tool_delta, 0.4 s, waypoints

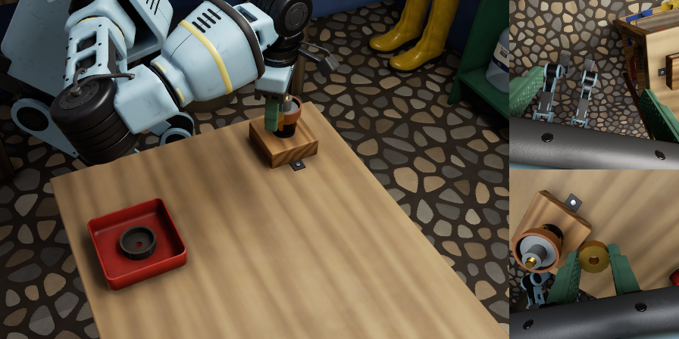R 46 647 753, 0 100 -1, -23 -1 -97, 32. L 94 519 1097, 0 100 0, -4 0 -100, 110. Camera 782, 1 72 70, 100 -2 0

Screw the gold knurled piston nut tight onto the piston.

R506429478500500452468 L500500500
